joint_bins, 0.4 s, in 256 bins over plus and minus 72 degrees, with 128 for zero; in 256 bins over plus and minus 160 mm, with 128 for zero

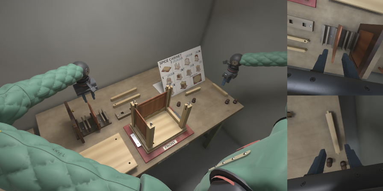R joints 96 84 -123 101 85 -63 -162, 599 -677 111, 0 0 -100, 1 -100 0, 46. L joints 107 43 -125 95 101 -67 46, 829 282 266, 0 0 -100, -1 100 0, 36. Torso joints 736. Base. Camera 128 362 998, 57 -36 -74, -53 -85 1

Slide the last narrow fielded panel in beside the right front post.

128 128 128 128 128 128 128 107 127 128 128 126 128 129 126 82 129 128 128 128
